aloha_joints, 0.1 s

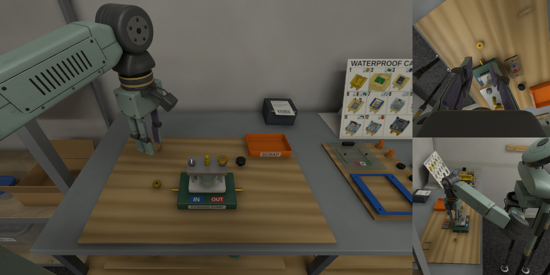R joints -80 113 66 108 60 104 81, 610 134 1047, 0 0 -100, 89 -46 0, 33. Torso joints 616. Base. Head 0 39. Camera 242 0 1356, 78 0 -63, 0 -100 0
[-1.397, 1.976, 1.149, 1.878, 1.041, 1.813, 1.416, 0.28, 0.616, 0.000, 0.000, 0.000, -0.001, 0.681]

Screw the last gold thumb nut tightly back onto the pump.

[-1.447, 1.974, 1.261, 1.955, 1.078, 1.684, 1.055, 0.28, 0.616, 0.000, 0.000, 0.000, -0.001, 0.681]
